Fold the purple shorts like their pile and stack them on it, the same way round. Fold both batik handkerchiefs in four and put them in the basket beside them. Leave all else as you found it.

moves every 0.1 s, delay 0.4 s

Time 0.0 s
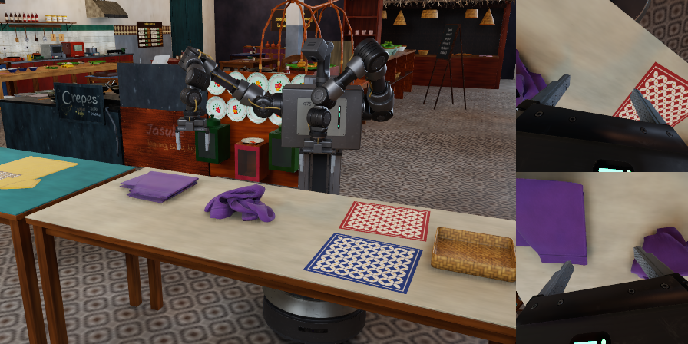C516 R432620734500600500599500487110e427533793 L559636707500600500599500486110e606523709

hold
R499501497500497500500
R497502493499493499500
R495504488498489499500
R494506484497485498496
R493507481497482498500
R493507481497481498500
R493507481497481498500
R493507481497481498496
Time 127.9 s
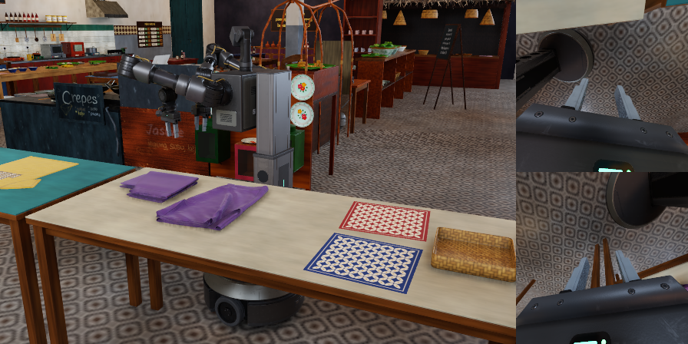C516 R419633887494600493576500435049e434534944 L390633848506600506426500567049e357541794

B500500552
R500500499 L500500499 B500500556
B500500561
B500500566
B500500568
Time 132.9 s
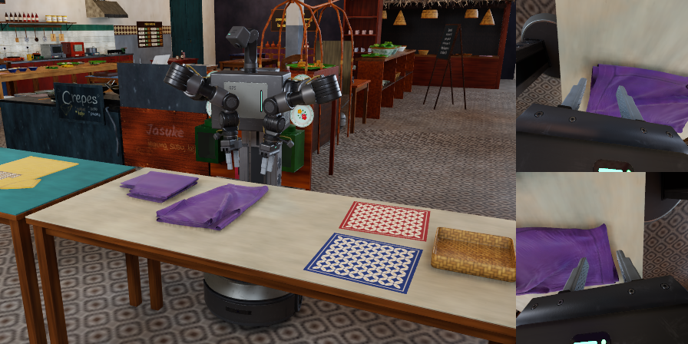C516 R473651758509599486543509590052e421551749 L508651742484599498459491409055e564560711

R501524497 L497524500500500500500
R500516498 L498516499
R500508499 L500508499
hold
R500500500 L500500501
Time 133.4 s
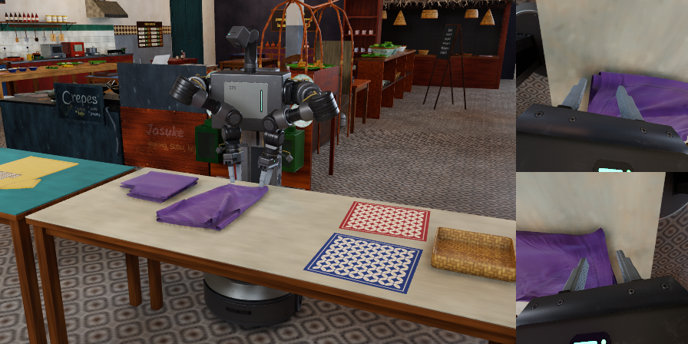C516 R475666758509598483543512589052e424564747 L506666743481598495461488409055e563574710

hold
hold
R499500499500500501496 L500501499500500500496
R499501498500500501491 L499501499500500500491
L499501498
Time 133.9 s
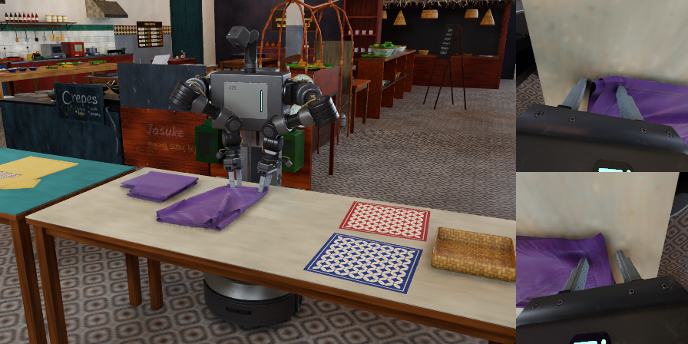C516 R476669757510598483543512589052e423566747 L506669742481598496461488409055e563576710

R500501499500500499495 L499501498500500500486
R499501498 L499501499
R499501498500500500495 L499501499500500500493
R499501498 L499501498
R499501498500500500494 L500501498500500500496
R499501498 L499501498
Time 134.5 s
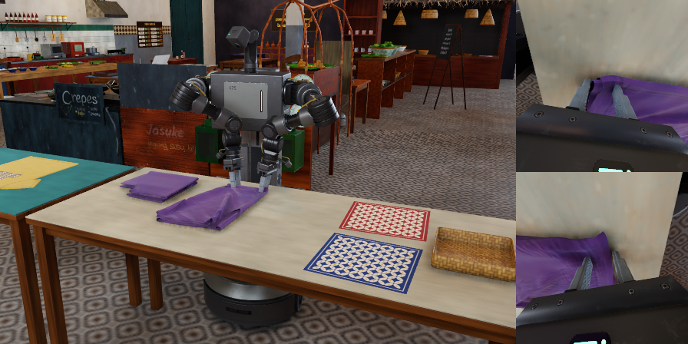C516 R475669756509598483543512589038e423566747 L505669741481598495460488409041e563576711

R499501498500500500495 L499501498501500500493
R499501498
R499501498500500500495 L500501498500500500495
R499501498 L499501498
R499502498501500500493 L499501497500500499494
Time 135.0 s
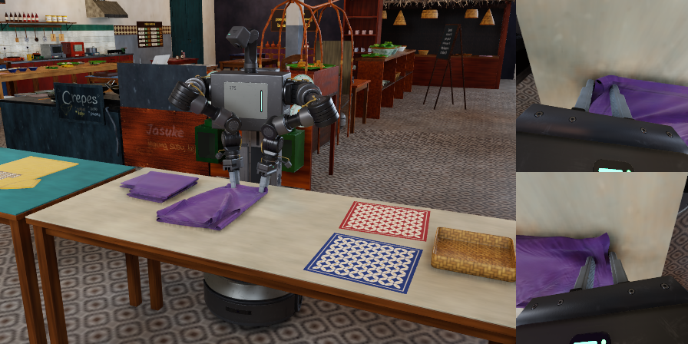C516 R475669755509598482543512589023e422566747 L505669741481598495460487409025e564576711

R499502498 L499501497
R499502498500500500496 L499502497500499500495
hold
R499502498500500500495 L500502497500500500494
R499502497 L499502497
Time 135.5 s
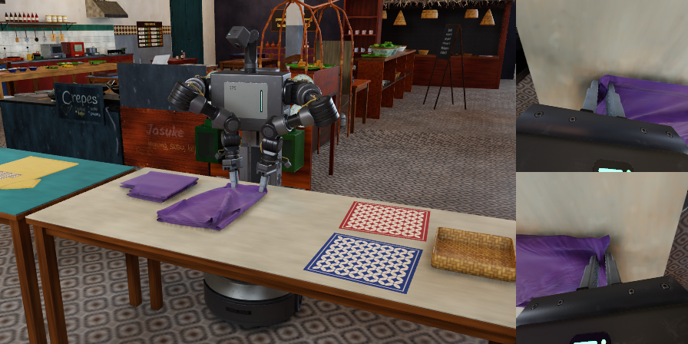C516 R474669754509598482543512589013e421566747 L504669740481598495460488409015e563576710

R499502497 L499502496500500500494
R499502497 L499502497500500500494
R499502497 L499502497500500500495
hold
hold
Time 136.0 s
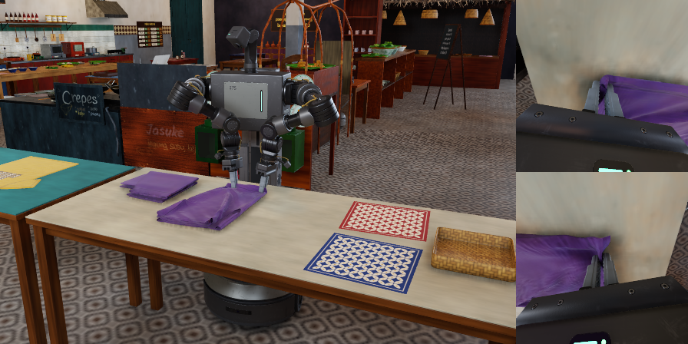C516 R474669754509598482543512589007e421566747 L504669739481598495460488409011e564576711

R499502499 L500502498
hold
hold
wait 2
R499497499 L500497498
R499491499 L500492498
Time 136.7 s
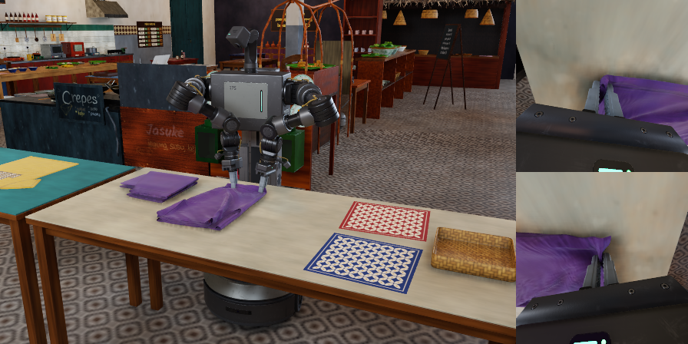C516 R474669753509598482543512589007e420566747 L504669738481598495460488409011e564576711

R499484499 L500485498
R499480500 L500479499
R499477500e499477503 L501476500
R500476500e499476503 L501476500
R500477500e497477503 L501477500
R500478500e496479503 L500478500
R499482500e499482504 L500483500
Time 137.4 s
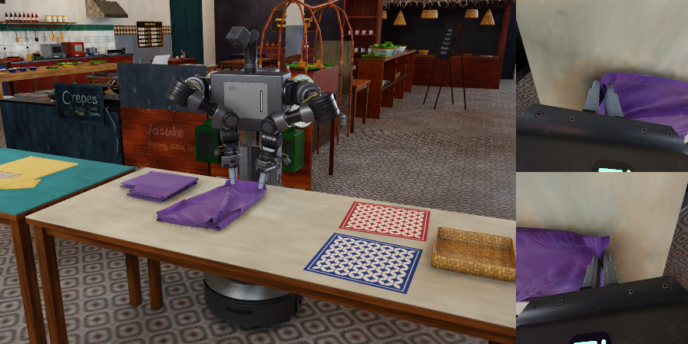C516 R473662753509598482543512589007e419559748 L503662738480598495460488409010e564569710

R499487501e498488503 L500487500
R500493501e497494501 L501493500
R500498500e499498500
hold
hold
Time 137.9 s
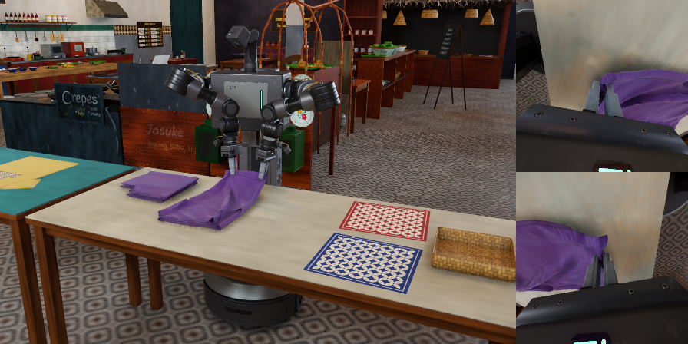C516 R473651752509598482543512589007e418549749 L504652738481598495460488409010e564559711

L500500500
hold
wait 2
R500494500 L500494500
R500487500 L500487500
R499480500501500500500 L500480500501500499500
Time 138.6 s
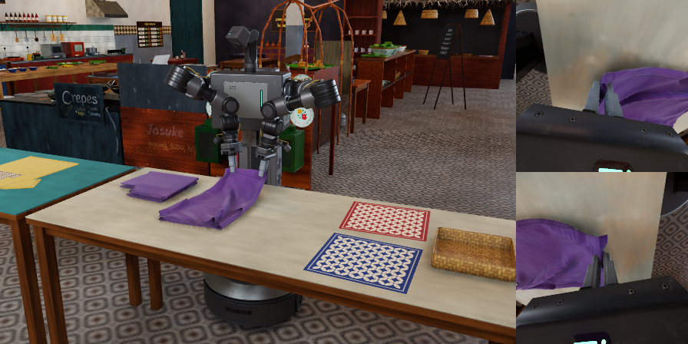C516 R473651752509598482543512589007e418549749 L504650738481598495460488409010e565559711

R499476500 L500476500
R499474499 L499474499e503474506
R499474499 L499474499e505474506
R499474499501500499500 L499474498501500500500e505476508
R499474498 L499474497
R498474496 L498474496
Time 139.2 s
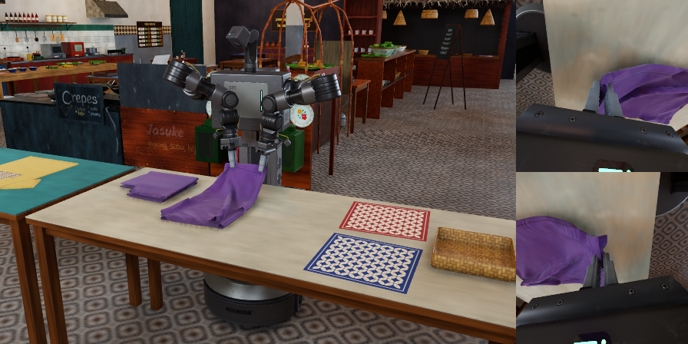C516 R473642752509598483543511590007e416540752 L504642737481598496460489409010e566550713

R497475494501499500500 L498475494501500499500
R496476492 L497476492
R495477490501500500500e490483511 L495477490
R494478487e490485510 L494478488
R493479486e489487509 L494480486501500500500
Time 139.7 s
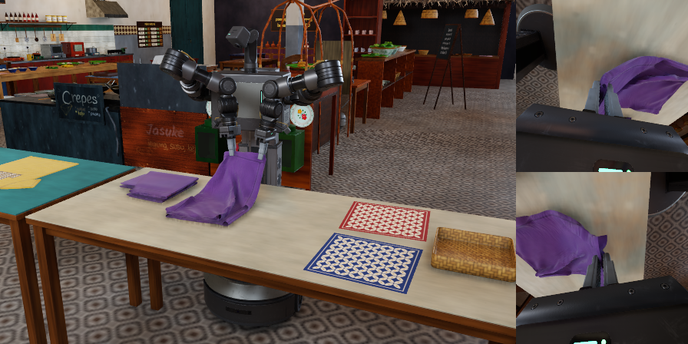C516 R472629750510598484543510590007e411530757 L503629736481598497460490409010e569538717

R494485489e491492506 L495485489
R496489492501500500500e494494505 L496489492
R498494496 L498494496
R499498499500500500500
hold
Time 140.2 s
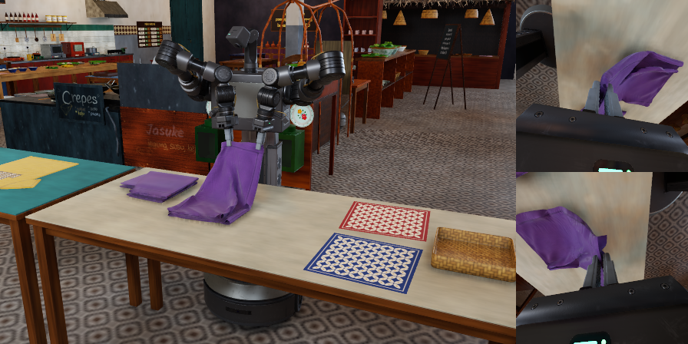C516 R470617744510598485543509590007e406524761 L500617730482598499460491409010e571532720

hold
hold
hold
hold
hold
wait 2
